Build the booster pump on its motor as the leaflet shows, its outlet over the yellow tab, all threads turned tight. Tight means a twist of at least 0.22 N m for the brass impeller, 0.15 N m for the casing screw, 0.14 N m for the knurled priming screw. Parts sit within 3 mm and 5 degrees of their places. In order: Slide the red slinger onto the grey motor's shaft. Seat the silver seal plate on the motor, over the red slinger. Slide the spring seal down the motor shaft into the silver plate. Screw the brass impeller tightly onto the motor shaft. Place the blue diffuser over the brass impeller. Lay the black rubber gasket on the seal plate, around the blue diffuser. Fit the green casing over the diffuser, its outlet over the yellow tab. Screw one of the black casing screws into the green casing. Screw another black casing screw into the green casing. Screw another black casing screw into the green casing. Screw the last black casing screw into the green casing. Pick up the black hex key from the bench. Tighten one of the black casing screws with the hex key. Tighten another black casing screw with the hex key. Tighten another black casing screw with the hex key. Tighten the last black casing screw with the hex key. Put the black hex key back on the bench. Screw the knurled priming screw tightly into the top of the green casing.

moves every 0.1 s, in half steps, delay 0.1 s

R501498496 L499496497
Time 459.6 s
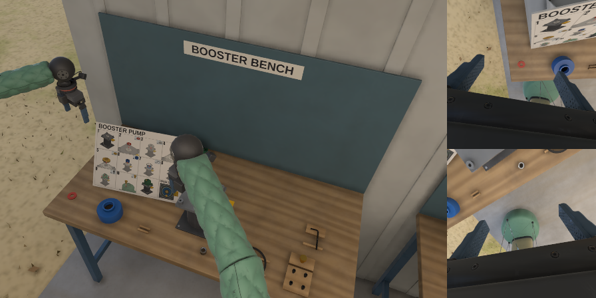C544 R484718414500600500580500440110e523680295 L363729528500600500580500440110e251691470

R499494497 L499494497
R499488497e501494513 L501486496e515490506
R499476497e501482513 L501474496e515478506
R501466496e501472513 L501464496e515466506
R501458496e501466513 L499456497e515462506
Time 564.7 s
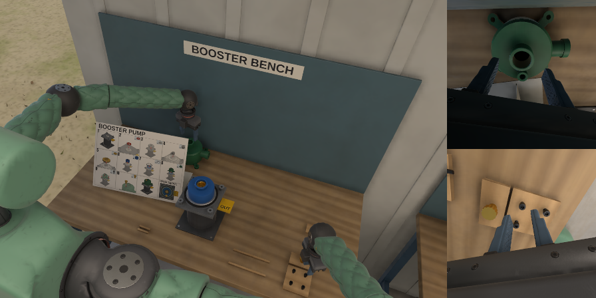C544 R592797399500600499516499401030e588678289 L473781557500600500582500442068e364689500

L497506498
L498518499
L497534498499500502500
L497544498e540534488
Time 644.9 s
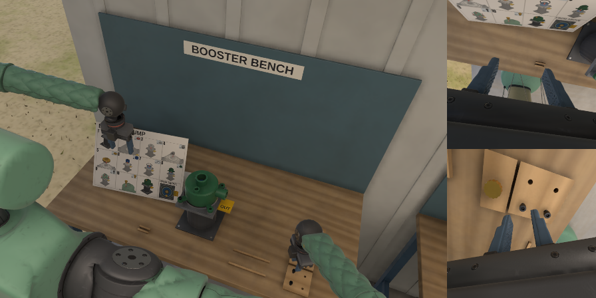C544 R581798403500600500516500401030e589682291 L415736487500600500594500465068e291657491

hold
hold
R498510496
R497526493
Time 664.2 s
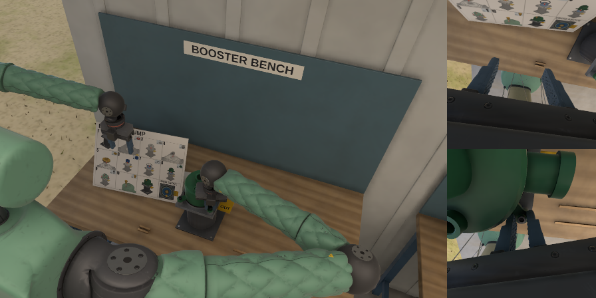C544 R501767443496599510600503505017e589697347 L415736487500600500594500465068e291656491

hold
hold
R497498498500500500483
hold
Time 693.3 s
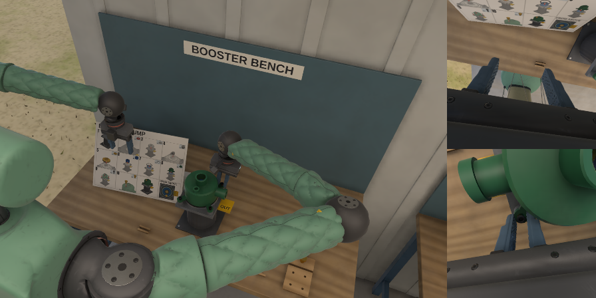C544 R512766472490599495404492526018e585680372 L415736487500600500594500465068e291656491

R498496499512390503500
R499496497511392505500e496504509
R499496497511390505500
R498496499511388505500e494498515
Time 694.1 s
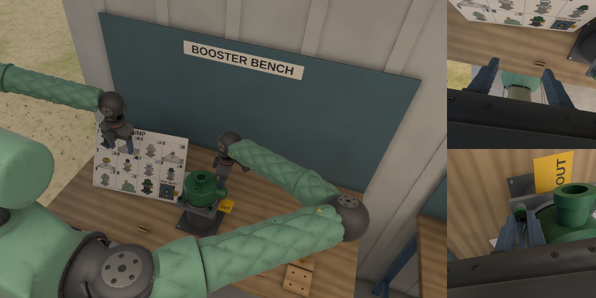C544 R512766472490599496480494402018e585680372 L415736487500600500594500465068e291657491

R498496499511390505500
R498500496511390505500e494502515
R498496499511388505500
R498496499511390505500
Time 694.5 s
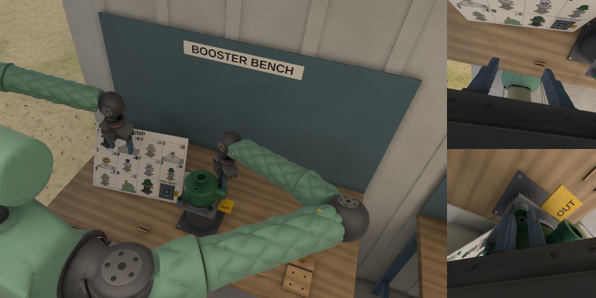C544 R512766472490599496556502417018e585679372 L415736487500600500594500465068e291656491

R498496499512390503500
R499498497512390503500e494498515
R498496499509398504500
R498496499506432502500
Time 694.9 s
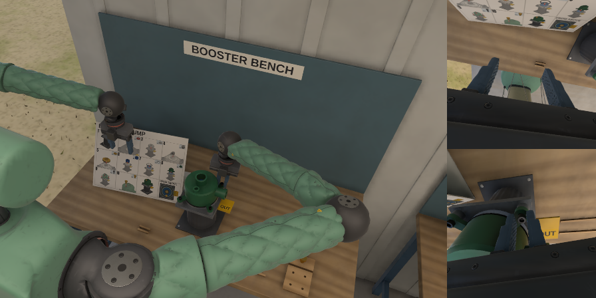C544 R512767472490599496598509482018e585679372 L415736487500600500594500465068e291657491

hold
hold
R497496498500500500482
hold
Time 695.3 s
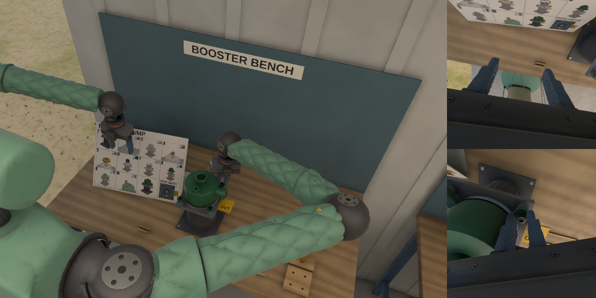C544 R512766472491599496599510512018e585679372 L415736487500600500594500465068e291657491

hold
hold
R497498498500508500500
R497498498496544499500
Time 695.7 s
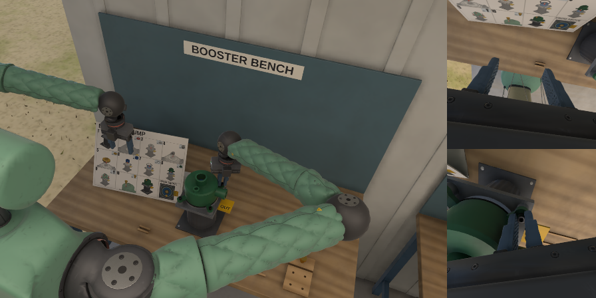C544 R512766472491599496599510512012e585679372 L415736487500600500593500465068e291657491

R497498498492586497500
R497498498489606495500e494504513
R497498498489610495500
R497498498489610495500
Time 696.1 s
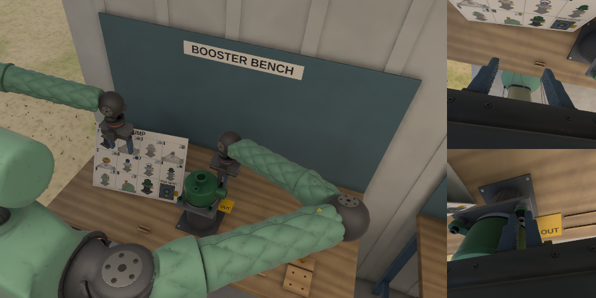C544 R512766472491599496589506454012e585679372 L415736487500600500594500465068e291657491

R497498498491614496500e495510511
R497498498489612498500
R497498498488610497500e495504514
R497498498489610495500
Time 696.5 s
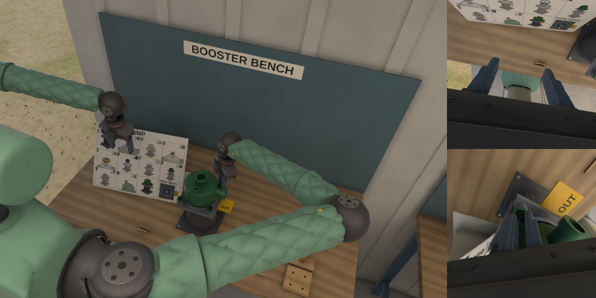C544 R512766472490599496528499404012e585679372 L415736487500600500594500465068e291656491

R496498499489610495500
R497498498489612495500e494502515
R498498499489610495500
R498498499489610495500
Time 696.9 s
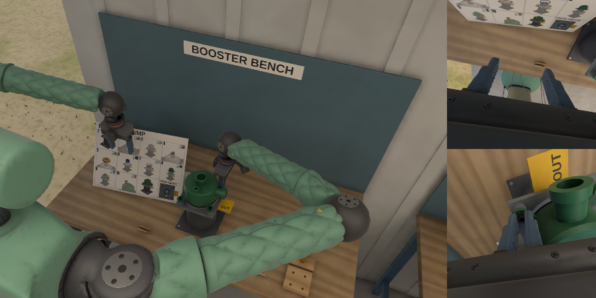C544 R512766472491599496451492413012e585679372 L415736487500600500594500465068e291657491

R498498499488614497500
R497498498488612497500e495506511
R497498498489612495500
R497498498489610495500
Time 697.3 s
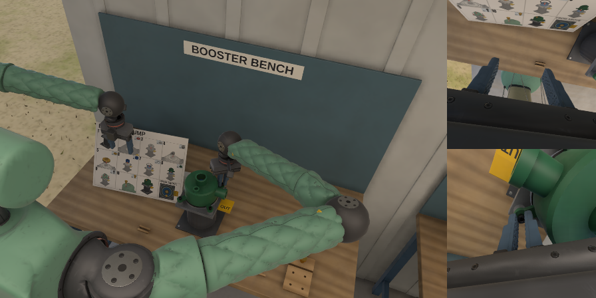C544 R512766472491599495403490477012e585680372 L415736487500600500594500465068e291657491

R497498498491610496500e495508511
R497498498489610495500
R497498498489610495500
R497498498489610495500e495506514
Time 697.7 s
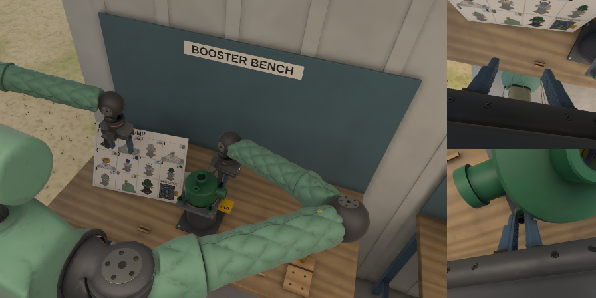C544 R512766472491599496416495554012e585680372 L415736487500600500594500465068e291656491

R497498498489608495500
R497498498489610495500
R497498498489610495500e494502515
R497496498489612495500
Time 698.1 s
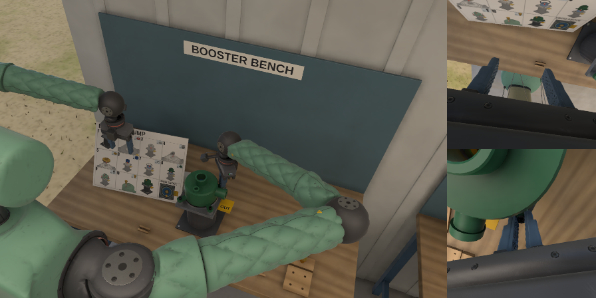C544 R512767472491599496480502598012e585681372 L415736487500600500594500465068e291656491

R497496498491604496500
R498496499494566498500
R498496499496526499500
hold
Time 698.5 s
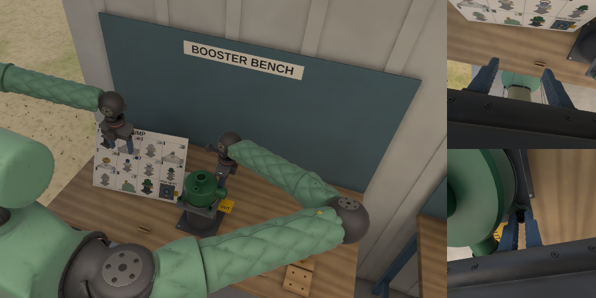C544 R512767472491599496538507592012e585681371 L415736487500600500594500465068e291657491

hold
R497498498500500500510
R497498498500500500506
hold
R498496499
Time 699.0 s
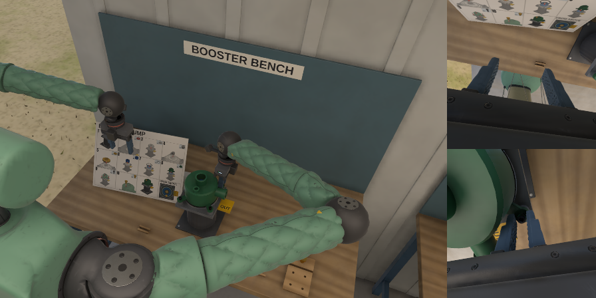C544 R512767472491599496539508592022e585681372 L415736487500600500594500465068e291657491

R498496499502492501500
R498496499505456503500
R498498499508414503500e494498515
R498498499509392504500
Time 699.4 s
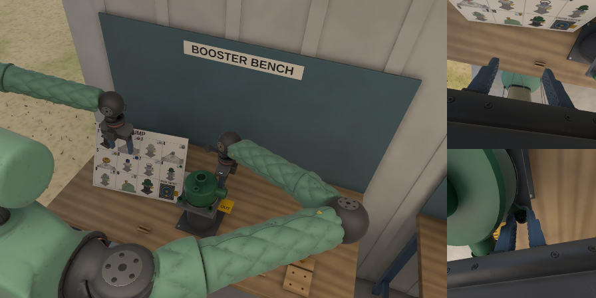C544 R512766472490599496527507596018e585681371 L415736487500600500594500465068e291657491

R498496499511390505500
R499498497511392505500e497506508
R498496499511390505500
R498496499511388505500e494498515
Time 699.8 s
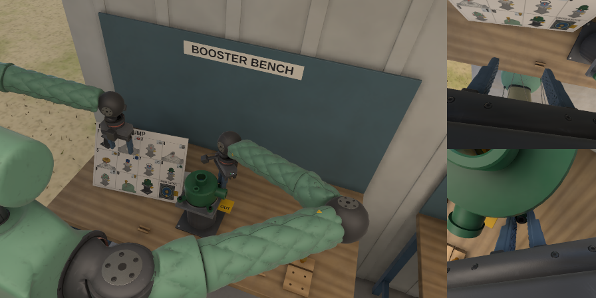C544 R512767472490599495452499588018e585681372 L415736487500600500594500465068e291656491

R498498499511390505500
R498496499511390505500
R498498496511392505500e496506509
R499496497511388505500
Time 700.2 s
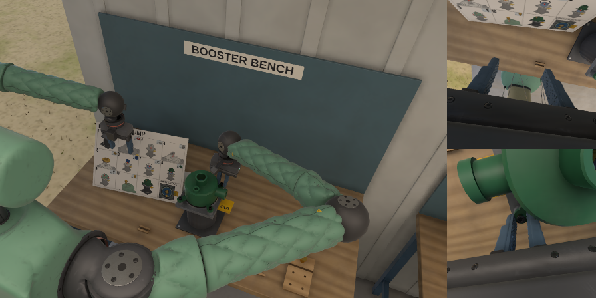C544 R512767472490599495404492526018e585680372 L415736487500600500594500465068e291656491

R498496499511390505500e494498515
R498498499511388505500
R498496499511388505500
R498498499511390505500
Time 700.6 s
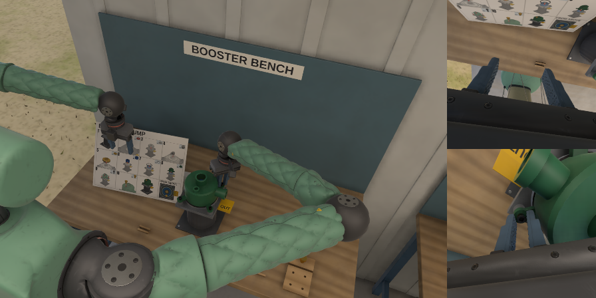C544 R512766472490599495415489448018e585679372 L415736487500600500594500465068e291656491

R497498498511390505500e495502514
R499498497511390505500
R498496499511388505500
R498494499511390505500e496502509
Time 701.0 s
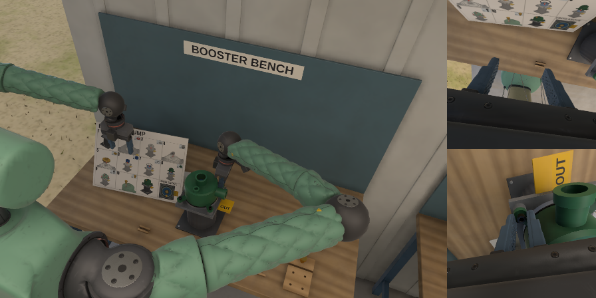C544 R512767472490599495479493402018e585680372 L415737487500600500594500465068e291657491

R498496499511390505500
R498498499511390505500e495496514
R498502496511390505500
R498496499511390505500
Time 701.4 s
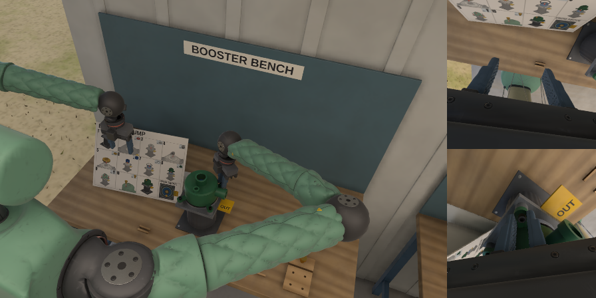C544 R512767472490599495556502417018e585679372 L415736487500600500594500465068e291656491

R498494499511390505500
R498496499511390505500e494498515
R498496499509396504500
R498496499506434502500
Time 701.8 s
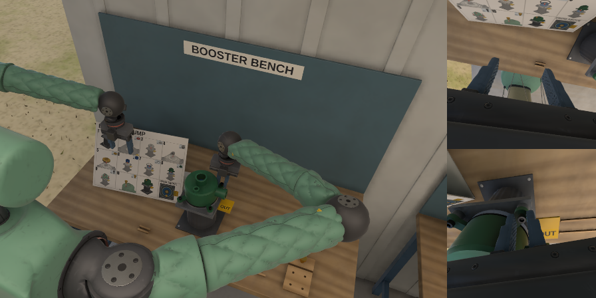C544 R512767472490599495598509482018e585679372 L415736487500600500594500465068e291657491

R498498499503476499500
hold
R498496499500500500482
hold
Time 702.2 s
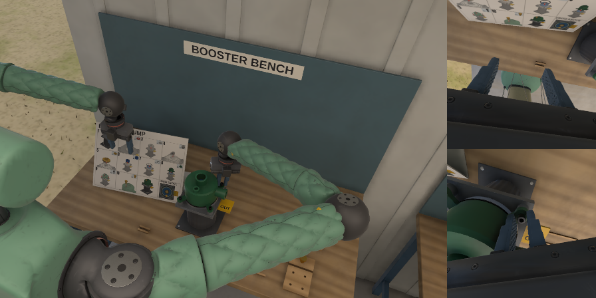C544 R512767472491599495599510512018e585679373 L415736487500600500594500465068e291657491

hold
hold
R497496498500508500500
R497496498497544498500
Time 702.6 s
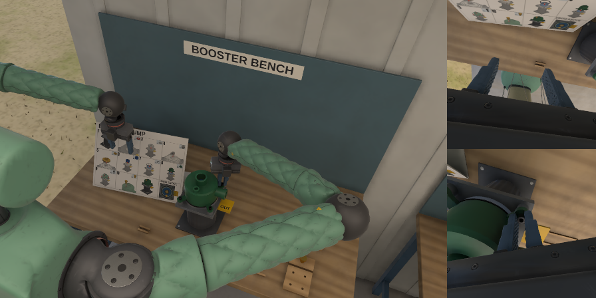C544 R512767472491599495599510512012e585679373 L415736487500600500594500465068e291657491

R497498498492584497500
R497498498491606496500e496506509
R497498498489612495500
R497498498489612495500e494500515
